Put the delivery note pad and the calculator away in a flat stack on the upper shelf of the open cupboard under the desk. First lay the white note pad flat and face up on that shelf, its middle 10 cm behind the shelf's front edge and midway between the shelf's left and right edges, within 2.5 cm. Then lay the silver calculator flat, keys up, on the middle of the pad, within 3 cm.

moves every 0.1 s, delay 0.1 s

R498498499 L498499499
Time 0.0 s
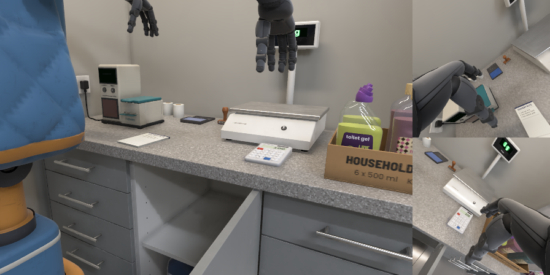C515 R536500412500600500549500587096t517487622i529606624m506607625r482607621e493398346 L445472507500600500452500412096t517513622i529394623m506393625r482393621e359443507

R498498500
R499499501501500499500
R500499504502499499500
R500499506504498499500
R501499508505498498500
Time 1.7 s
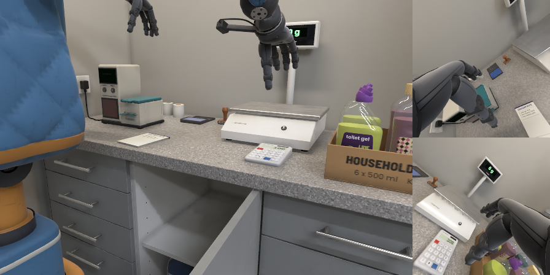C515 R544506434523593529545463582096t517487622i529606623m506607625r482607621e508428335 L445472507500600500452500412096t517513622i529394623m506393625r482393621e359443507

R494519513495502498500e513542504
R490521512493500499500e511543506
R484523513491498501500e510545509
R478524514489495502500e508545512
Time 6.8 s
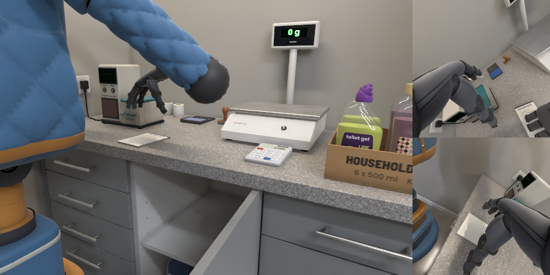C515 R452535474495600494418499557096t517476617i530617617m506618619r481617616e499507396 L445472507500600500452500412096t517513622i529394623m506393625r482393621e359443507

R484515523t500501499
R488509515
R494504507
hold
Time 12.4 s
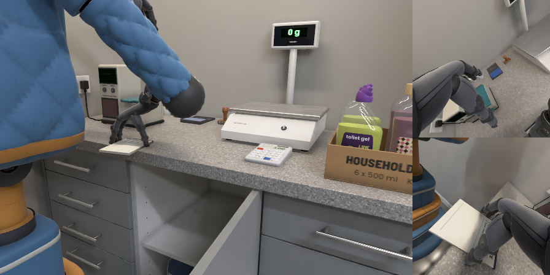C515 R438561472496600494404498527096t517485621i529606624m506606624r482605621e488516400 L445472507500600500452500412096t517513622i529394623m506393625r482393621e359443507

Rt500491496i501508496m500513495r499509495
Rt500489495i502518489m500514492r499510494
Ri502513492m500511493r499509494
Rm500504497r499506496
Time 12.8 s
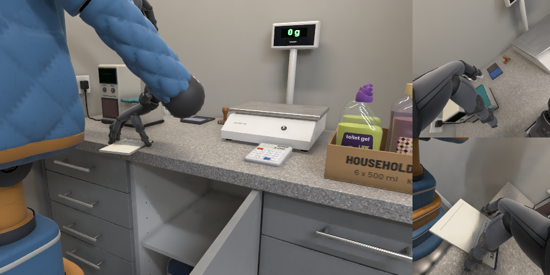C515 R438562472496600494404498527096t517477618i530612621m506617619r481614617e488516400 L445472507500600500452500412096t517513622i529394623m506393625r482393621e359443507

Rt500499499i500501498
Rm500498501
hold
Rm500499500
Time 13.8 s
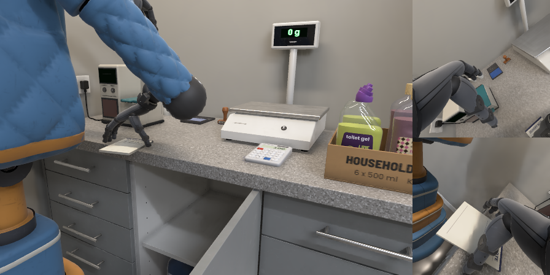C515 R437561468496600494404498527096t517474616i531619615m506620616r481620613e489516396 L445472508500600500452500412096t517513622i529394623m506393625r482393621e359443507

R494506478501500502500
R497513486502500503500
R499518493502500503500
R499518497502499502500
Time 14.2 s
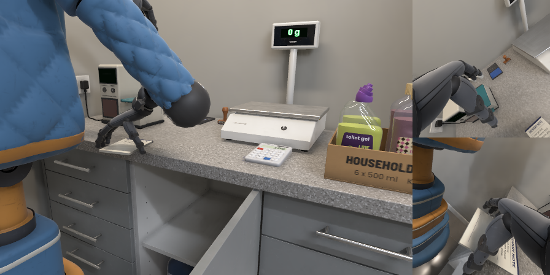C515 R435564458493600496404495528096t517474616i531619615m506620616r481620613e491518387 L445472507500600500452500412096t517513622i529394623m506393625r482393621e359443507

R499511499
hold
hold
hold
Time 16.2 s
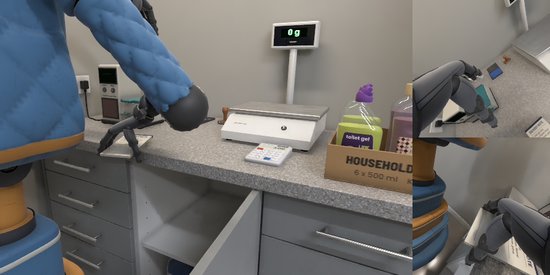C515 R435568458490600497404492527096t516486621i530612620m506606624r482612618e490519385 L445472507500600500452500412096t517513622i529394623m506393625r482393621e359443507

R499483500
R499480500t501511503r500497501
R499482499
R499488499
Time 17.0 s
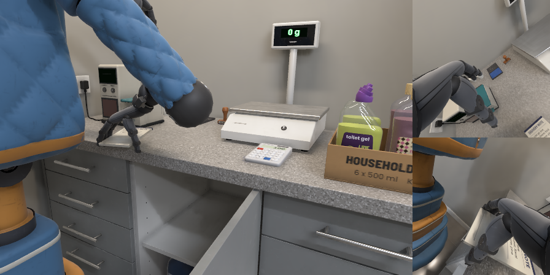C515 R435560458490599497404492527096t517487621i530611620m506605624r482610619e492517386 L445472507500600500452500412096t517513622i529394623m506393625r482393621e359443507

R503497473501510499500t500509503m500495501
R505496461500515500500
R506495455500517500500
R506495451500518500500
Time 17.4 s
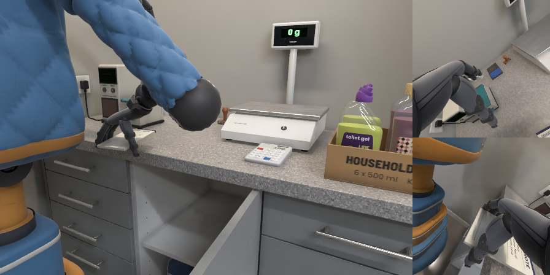C515 R437559443490600499412492546096t517484621i530611620m506605625r482610619e497514366 L445472507500600500452500412096t517513622i529394623m506393625r482393621e359443507

R506495452500519500500
R506496453500519500500
R506498454500518500500
R508506460500518499500
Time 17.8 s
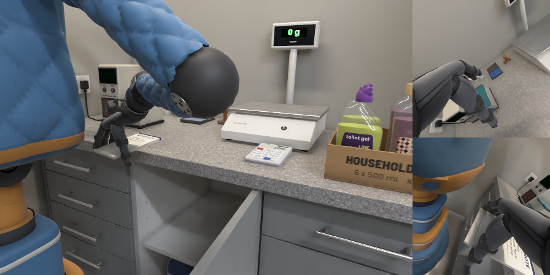C515 R440558425490600502426491567096t517483620i530611620m506605625r482610619e500505346 L445472507500600500452500412096t517513622i529394623m506393625r482393621e359443507

R510516468500518499500
R513528478500518500500
R515537485500518500500
R516541492499518500500e472515480
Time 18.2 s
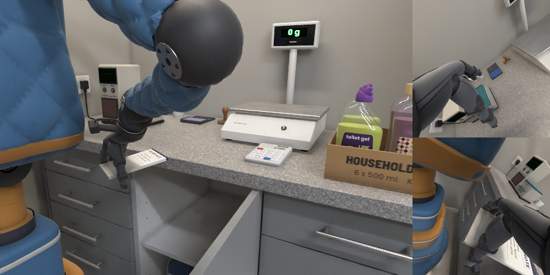C515 R446567413491600505448491585096t517483620i530611620m506605625r482610619e499493329 L445472507500600500452500412096t517513622i529394623m506393625r482393621e359443507

R517542497499518499500e467522484
R518540504500519499500
R518536510500519499500
R518533519500518499500
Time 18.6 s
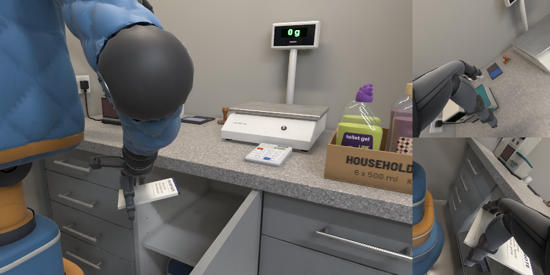C515 R454585413492600506473492596096t517483620i530611620m506605625r482610619e486502322 L445472507500600500452500412096t517513622i529394623m506393625r482393621e359443507

R518532525500518499500
R518530528500518499500
R517527528500517499500r499498501
R513521523500514499500
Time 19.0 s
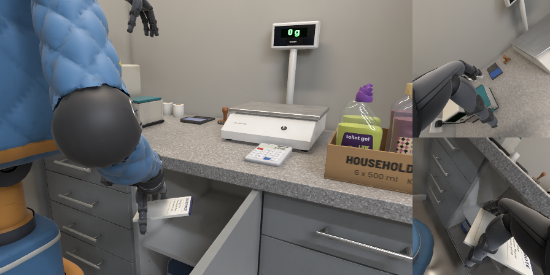C515 R462600424495600508500492600096t517483620i530611620m506605625r482610619e471516327 L445472507500600500452500412096t517513622i529394623m506393625r482393621e359443507

R509514516500510499500r499498501
R504507508r499497501
R501501503501502499500r499497501
Rr499497501
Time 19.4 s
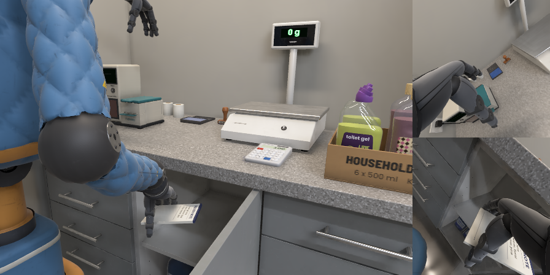C515 R466606430496600508512493599096t517483620i530611620m506605625r482610619e462524334 L445472507500600500452500412096t517513622i529394623m506393625r482393621e359443507

R498498499500500500500r499497501
Rr499497501
Rr499497501
Rr499498501
R500502499r499498501e501504500 L499502499e502510501
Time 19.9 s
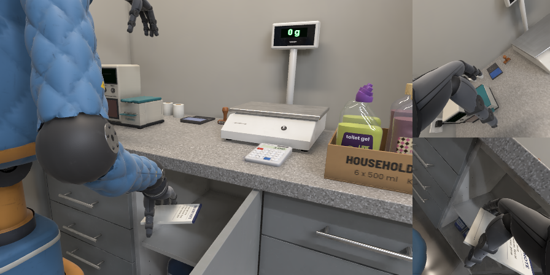C515 R466606430496600508513492599096t517483620i530611620m506605625r482609619e462524334 L445472507500600500452500412096t517513622i529394623m506393625r482393621e359443507

R500508499r499497501e501510501 L499508499e505523501
R499515500i500491504r499496501e502516501 L499516500e506532502
R499520500i500491504r499496501e502520502 L499520500e506536502
R499524499i500491504r499498501e501522503 L499525499e506539502
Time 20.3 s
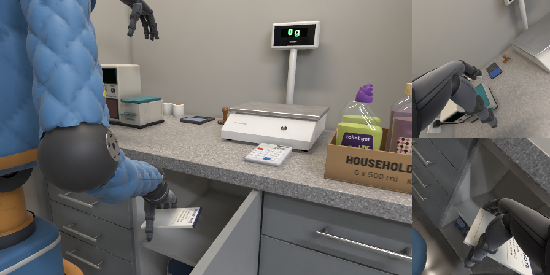C515 R466610430496600508513492599096t517483620i530611620m506605625r482609620e462528334 L445476508500600500452500412096t517513622i529394623m506393625r482393621e361451508

R499525499i500491503r498498501e501521503 L498526499e505537502
R499520500i500491503r498498501e501520502 L498521499e504531502
R499517500i500491503r499497501e501519501 L499518500e505528502
R499518499i500491503r499497501e501519501 L499519499e505528502
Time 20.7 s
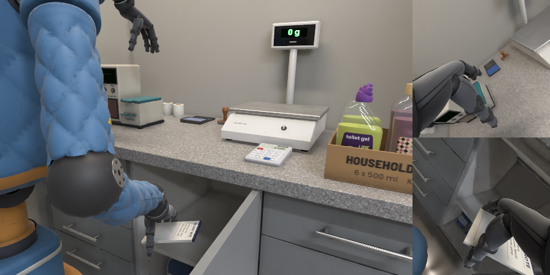C515 R466621430496600508513492599096t517483620i530612621m506605625r482609620e462537335 L445487508500600500452500412096t517513622i529394623m506393625r482393621e363467509

R499519499i500491503r499497501e501520501 L499519499e505528502
R500519500i500491503r499497501e501520501 L499519499e505529502
R500519500i500492503r498497501e501520501 L498519500e505529502
R499519500i500492503r498497501e501520502 L498520500e505529502
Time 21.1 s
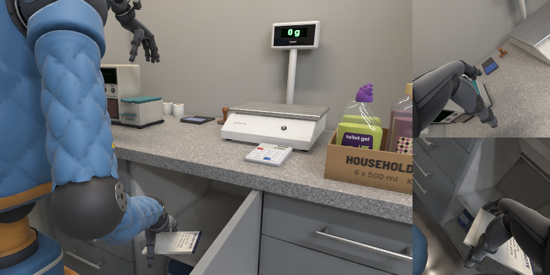C515 R466631430496600508513492599096t517483620i530611621m506605625r482609620e463548335 L445498508500600500452500412096t517513622i529394623m506393625r482393621e365482510

R499519499i500492503r498497501e501520501 L498519499e506529502
R499519499i500491503r498497501e501520501 L499519499e507530502
R500519500i500491503r498497501e501520502 L499519499e507532501
R500517500i500491503r498497501e501519501 L499517499e507529501
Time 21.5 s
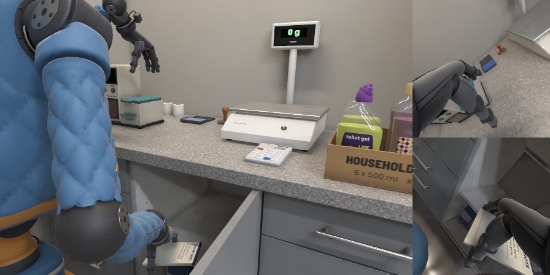C515 R466639430496600508513492599096t517483620i530612621m506605625r482609620e463554335 L445505508500600500452500412096t517513622i529394623m506393625r482393621e367492510

R499512500i500492503r498497501e501518499 L498512499e507522502
R499505500i500492503r498497501
Ri500492503r498497501 L498499498
Ri500491503r498497501
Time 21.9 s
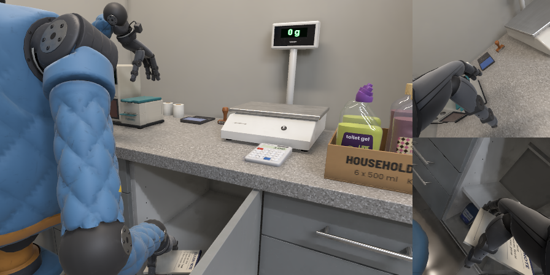C515 R466644430496600508513492599096t517483620i530612621m506605625r482609620e464561335 L445511508500600500452500412096t517513622i529394623m506393625r482393621e370501511

Ri500491503r498497501
Ri500491503r498497501
Ri500492503r498497501
R502500508500502500500i500492503r498497501
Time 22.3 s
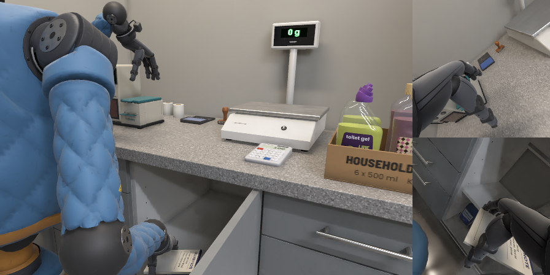C515 R466644430496600508513492599096t517483620i530611621m506605625r482609620e464561335 L445511507500600500452500412096t517513622i529394623m506393625r482393621e370501511

R508501520501506501500i500492503r498497501
R514501533502510503500i500491503r498497501
R518502542502512503500i501491503r498497501
R520502547502513503500i501492503r498497501
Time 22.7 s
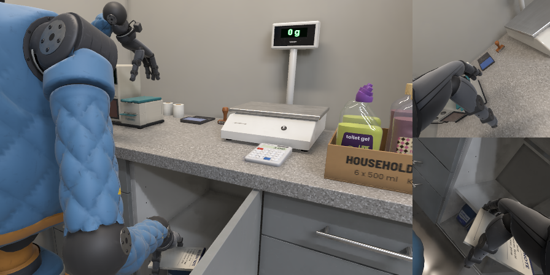C515 R469645438494599510521491597096t517483620i530612620m506605625r482609620e462565341 L445511507500600500452500412096t517513622i529394623m506393625r482393621e370501511

R520503548502514504500i501492503r498497501
R521503548502514504500i501492503r498497501
R520503548502514504500i501491503r498497501e497512550
R521502547502514503500i501492503r498497501e500508551
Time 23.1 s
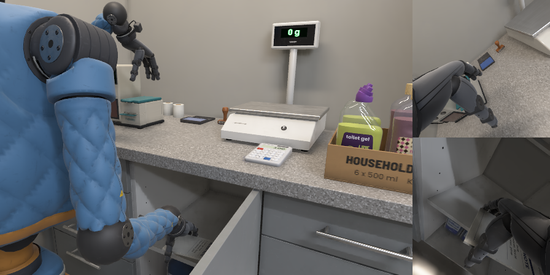C515 R479648462490598515544491590096t517483620i530612620m506605625r482609620e457574366 L445511507500600500452500412096t517513622i529394623m506393625r482393621e370501511

R521502547502514503500i501492503r498497501
R517503540503512504500i501492503r498497501
R513506530504508505500i501491503r498497501
R510510520505505506500i501491503r498497501
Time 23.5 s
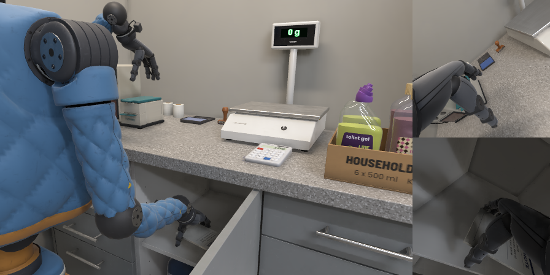C515 R486649480487597520559492580096t517483620i530612620m506605625r482609620e456575383 L445511507500600500452500412096t517513622i529394623m506393625r482393621e370501511

R507513514507502507500i501492503r498497501
R504513509507500506500i501492503r498497501
R505510504505500505500i501492503r498497501
R505508501503500503500i501492503r498497501
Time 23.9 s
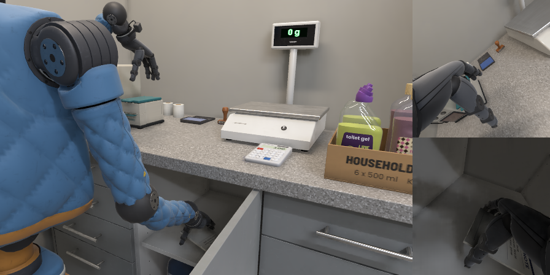C515 R489656488477593529563491577096t517483620i530612620m506605625r482609620e467571394 L445511507500600500452500412096t517513622i529394623m506393625r482393621e370501511

R503507500i501492503r498497501
R500505500i501492503r498497501
R500501499i501492503r498497501
Ri501492503r498497501
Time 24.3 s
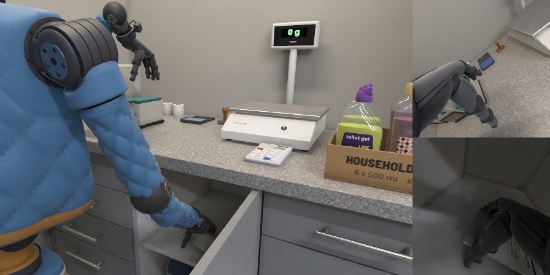C515 R491658489476592532563490577096t517483620i530611621m506605625r482609619e470570397 L445511507500600500452500412096t517513622i529394623m506393625r482393621e370501511

Ri501492503r498497501
Rt499512504i501492503r498498501
Rt500506502i500496501m500498500r499499501
Rt499500500i500499500m500500501r500501500
Rt500499499i500501499m500501500r500500499
R497500498500500501500t500499499i500502499m500502500r500501499
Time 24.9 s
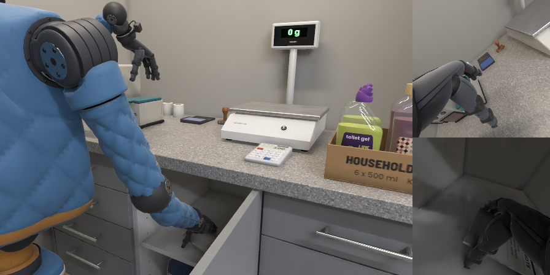C515 R491658489476592531563490577096t517481620i530612620m506606625r482611619e470570397 L445511507500600500452500412096t517513622i529394623m506393625r482393621e370501511

Rt500498499i500503499m500502499r500502498
R498500498t500497498i500504498m500504498r500503498
R498500498t500493496i501506496m500510494r499508495
Ri500503497r499508495
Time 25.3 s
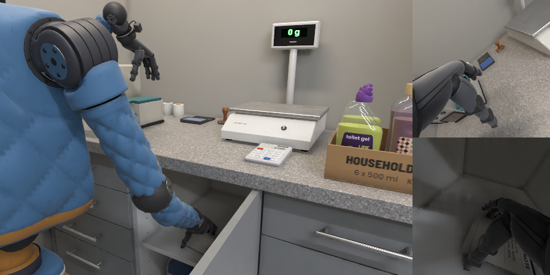C515 R491659489475592531563491577096t518479618i530615618m506609624r481613617e470569397 L445511507500600500452500412096t517513622i529394623m506393625r482393621e370501511

Rt499497498i500500499m500507496r500505497
Rt499499499r500499501
Ri500499501
hold
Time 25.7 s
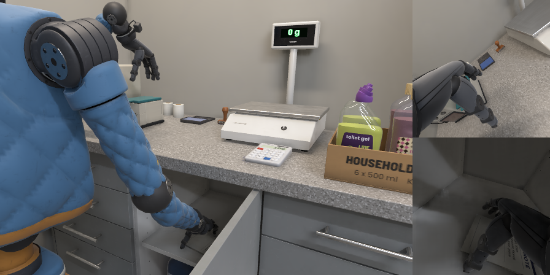C515 R491659488475592531563491577096t517477617i530617617m506617619r481619614e470569397 L445511507500600500452500412096t517513622i529394623m506393625r482393621e370501511

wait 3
Rt499499499
R499497499
hold
Rt500499499
Rt500499500
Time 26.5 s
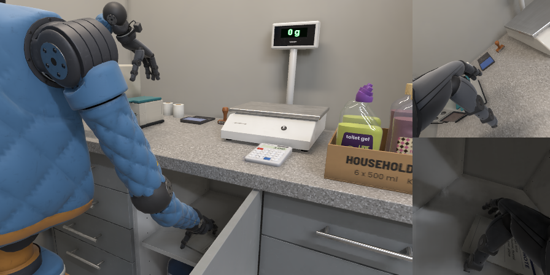C515 R491659488475592531563491577096t517479617i530617617m506617619r481617615e470570396 L445511507500600500452500412096t517513622i529394623m506393625r482393621e370501511

hold
R498495499
R497484499
R497474496
R497472489499499499500
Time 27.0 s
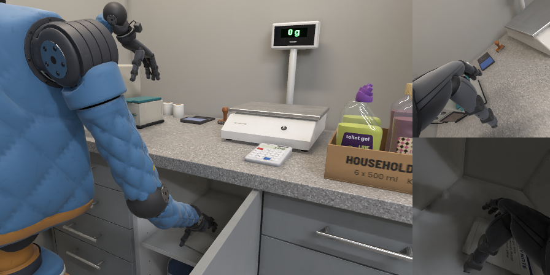C515 R490655488475592531563491577096t517477617i530617617m506617619r481617615e468571393 L445511507500600500452500412096t517513622i529394623m506393625r482393621e370501511

R494476480498497497500
R489484468496492495500
R486491458495488493500
R483494452494487492500
